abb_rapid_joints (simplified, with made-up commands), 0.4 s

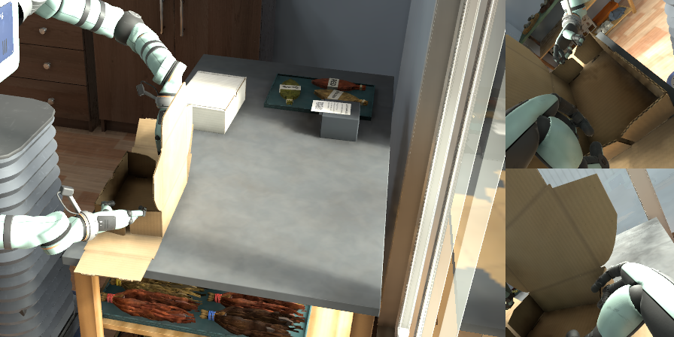R joints 6 24 -16 94 110 -42 13, 436 -101 73, -3 97 -23, 100 2 -3, 37, tips 14 5 95, 14 72 96, 5 37 62. L joints 49 49 -53 101 96 -74 -7, 447 133 86, -2 15 -99, -20 97 15, 6, tips 15 -25 91, 15 -48 92, 6 -38 53. Torso joints 254. Base. Camera 942 -1353 982, -15 84 -51, 98 20 4
T_ROB_R: MoveAbsJ [5.7,24.3,-16.5,93.9,109.6,-41.8,13.4], v10, fine, tool0;
T_ROB_R: g_MoveTo 37.1;
T_ROB_R: Set_thumb [13.7,4.8,95.3];
T_ROB_R: Set_index [13.6,72.4,96.3];
T_ROB_R: Set_middle [5.2,36.7,62.2];
T_ROB_L: MoveAbsJ [48.8,49.2,-53.1,100.8,95.6,-73.7,-7.1], v10, fine, tool0;
T_ROB_L: g_MoveTo 5.9;
T_ROB_L: Set_thumb [14.8,-24.7,90.6];
T_ROB_L: Set_index [15.3,-48.4,91.9];
T_ROB_L: Set_middle [6.1,-37.9,52.5];
Set_torso [254.1];
Set_base [0.0,0.0,0.0];

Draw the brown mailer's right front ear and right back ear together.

T_ROB_R: MoveAbsJ [5.6,23.5,-16.1,92.6,110.7,-42.6,11.7], v20, fine, tool0;
T_ROB_R: g_MoveTo 39.9;
T_ROB_R: Set_thumb [1.2,4.9,93.9];
T_ROB_R: Set_index [7.3,77.9,95.2];
T_ROB_R: Set_middle [5.2,36.7,62.5];
T_ROB_L: MoveAbsJ [39.0,60.6,-40.0,109.3,108.5,-63.8,-19.6], v200, fine, tool0;
T_ROB_L: g_MoveTo 16.5;
T_ROB_L: Set_thumb [14.1,-19.2,90.6];
T_ROB_L: Set_index [14.1,-58.4,91.8];
T_ROB_L: Set_middle [5.2,-36.8,61.2];
